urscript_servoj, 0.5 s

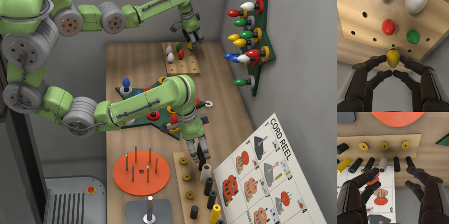R joints 11 -15 61 76 137 130 33, 541 -270 972, 34 0 -94, 0 100 0, 61, tips 18 -38 147, 18 38 147, -18 38 147, -18 -38 146. L joints 21 14 53 37 32 -101 -61, 646 405 928, 33 11 -94, -32 95 0, 24, tips 19 20 146, 18 -20 146, -18 -8 142, -18 8 142. Torso joints 737. Base. Camera 292 -1079 1879, 13 73 -67, 99 -12 6
servoj([0.1936, -0.2553, 1.0727, 1.3336, 2.3876, 2.2739, 0.5844]) # right
rq_move(132) # right
set_thumb([0.018, -0.038, 0.147]) # right
set_index([0.018, 0.038, 0.147]) # right
set_middle([-0.018, 0.038, 0.147]) # right
set_ring([-0.018, -0.038, 0.146]) # right
servoj([0.3591, 0.2424, 0.9248, 0.6462, 0.5589, -1.7583, -1.0644]) # left
rq_move(206) # left
set_thumb([0.019, 0.020, 0.146]) # left
set_index([0.018, -0.020, 0.146]) # left
set_middle([-0.018, -0.008, 0.142]) # left
set_ring([-0.018, 0.008, 0.142]) # left
set_torso([0.737])
set_base([0.000, 0.000, 0.0000])

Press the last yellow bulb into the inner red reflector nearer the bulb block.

servoj([0.1937, -0.2562, 1.0732, 1.3344, 2.3875, 2.2744, 0.5840]) # right
set_thumb([0.018, -0.039, 0.147]) # right
servoj([0.2826, -0.0507, 1.2105, 0.8029, 0.6331, -1.9664, -0.8907]) # left
rq_move(236) # left
set_thumb([0.019, 0.011, 0.143]) # left
set_index([0.018, -0.006, 0.142]) # left
set_ring([-0.018, 0.007, 0.142]) # left
